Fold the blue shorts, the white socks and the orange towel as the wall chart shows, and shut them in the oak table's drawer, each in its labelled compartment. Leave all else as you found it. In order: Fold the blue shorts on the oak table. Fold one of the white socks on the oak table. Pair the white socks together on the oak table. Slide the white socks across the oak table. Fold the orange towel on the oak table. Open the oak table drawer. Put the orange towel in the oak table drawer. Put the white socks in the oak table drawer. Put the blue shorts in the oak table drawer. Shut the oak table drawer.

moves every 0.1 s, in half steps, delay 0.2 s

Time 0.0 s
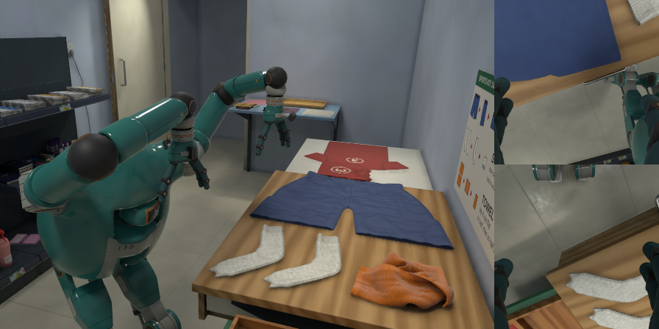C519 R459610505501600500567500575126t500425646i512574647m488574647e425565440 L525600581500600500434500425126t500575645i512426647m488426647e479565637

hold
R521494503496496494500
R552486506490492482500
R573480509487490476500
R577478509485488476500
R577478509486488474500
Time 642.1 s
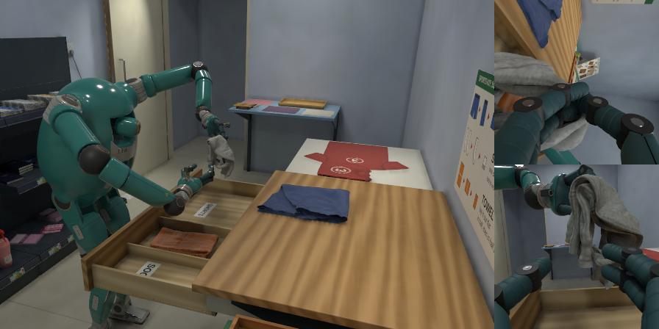C519 R459633615531474592595500468050t500466645i512533647m488533646e385602543 L478608636542521412509402481000t500507646i512504645m488497647e441556751

R515482531
R513486530
R511488529
R511490529
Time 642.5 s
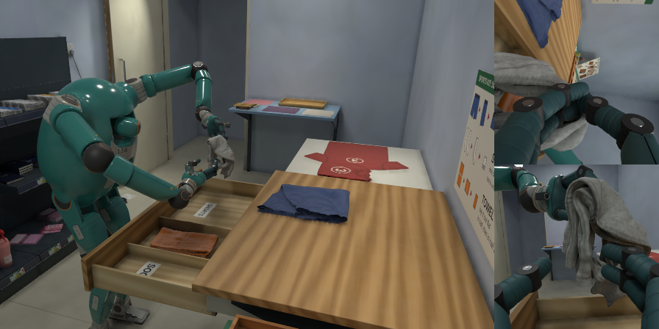C519 R462629622531474592595500468050t500466645i512533647m488533646e387601545 L478608636542521412509402481000t500507646i512504645m488497647e441556751

R510492531
R508492530
R509492528
R511492529
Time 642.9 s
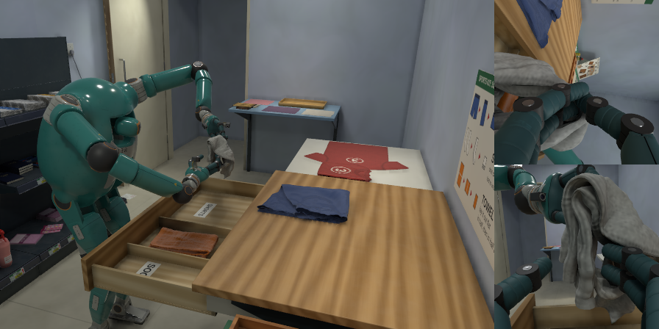C519 R465627628531474592595500468050t500466645i512533647m488533646e390602547 L478608636542521412509402481000t500507646i512504645m488497647e441556751

R510492526
R506494516
hold
hold
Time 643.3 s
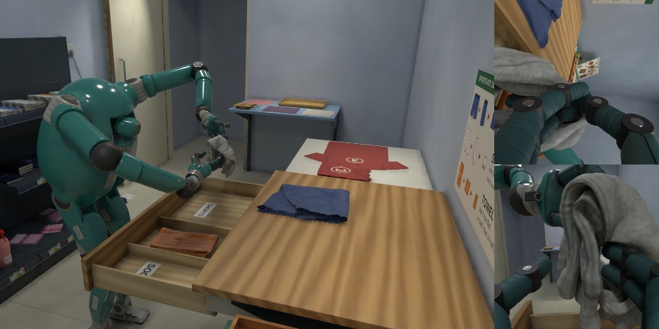C519 R467626634531474592595500468050t500466645i512533647m488533646e392602550 L478608636542521412509402481000t500507646i512504645m488497647e441556751

hold
hold
hold
hold
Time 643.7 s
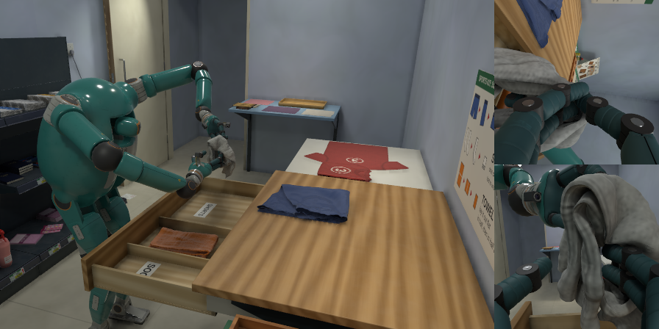C519 R467625634531474592595500468050t500466645i512533647m488533646e393602550 L478608636542521412509402481000t500507646i512504645m488497647e441556751

hold
hold
hold
hold
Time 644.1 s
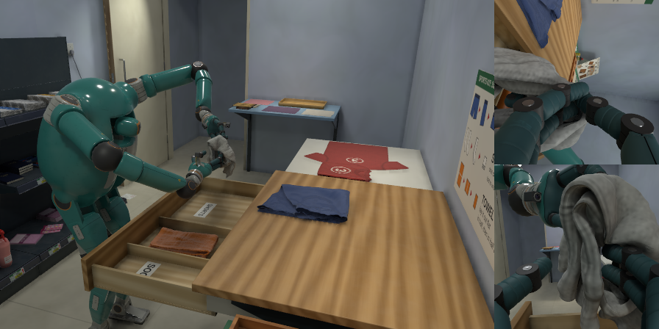C519 R467625634531474592595500468050t500466645i512533647m488533646e393602550 L478608636542521412509402481000t500507646i512504645m488497647e441556751

hold
hold
hold
hold
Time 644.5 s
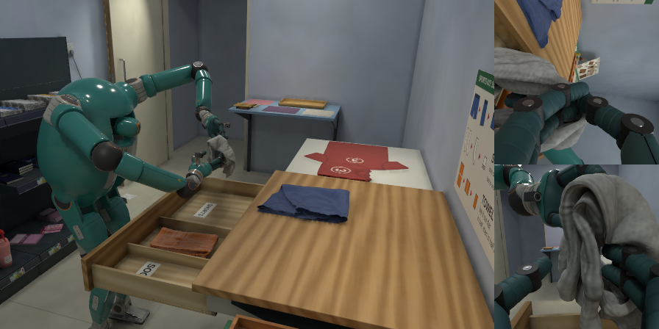C519 R467625634531474592595500468050t500466645i512533647m488533646e393602550 L478608636542521412509402481000t500507646i512504645m488497647e441556751

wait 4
R502500501t500501500i500498499m500499500
R504500500t500504500i500494499m500496500
hold
Rt500504500i500495500m500495500
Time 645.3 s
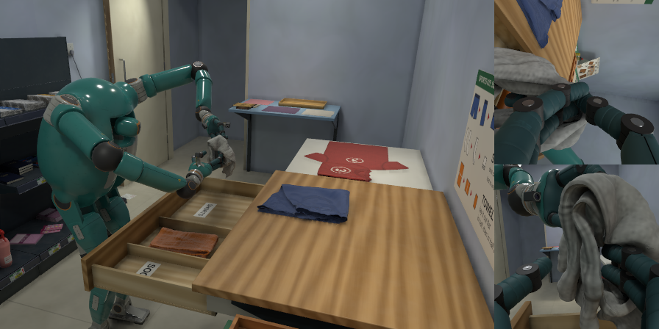C519 R467625634531474592595500468048t500467645i512532647m488532646e393602550 L478608636542521412509402481000t500507646i512504645m488497647e441556751

Rt500504500i500496500m500496500
Rt500504500i500496500m500496500
Rt500504500i500496500m500496500
Rt500504500i500496500m500496500
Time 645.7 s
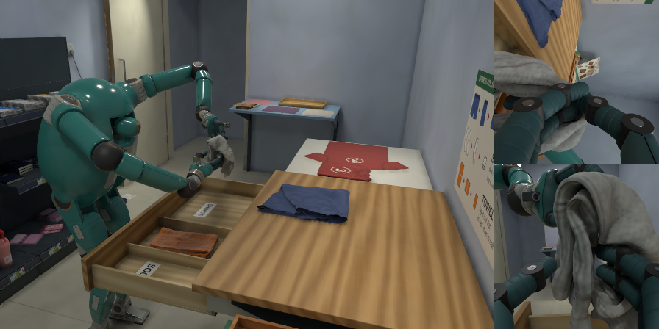C519 R467625634531474592595500468038t500472645i512526646m488527646e393602550 L478608636542521412509402481000t500507646i512504645m488497647e441556751

Rt500504500i500496500m500496500
Rt500504500i500496500m500496500
Rt500504500i500496500m500496500
Rt500504500i500496500m500496500
